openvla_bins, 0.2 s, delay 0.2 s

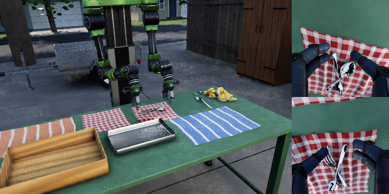R -64 56 1461, 3 89 45, -32 -41 85, 45, tips 0 -31 146, 12 31 147, -12 31 147. L 156 20 1517, 2 89 45, 39 41 -83, 37, tips 0 27 145, 12 -27 146, -12 -27 146. Base. Camera 673, -5 -92 -39

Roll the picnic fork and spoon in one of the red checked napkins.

125 127 142 125 130 128 59 128 133 126 128 125 127 128 125 127 123 128 143 126 132 129 58 128 127 128 128 129 128 128 129 128 128 128 128
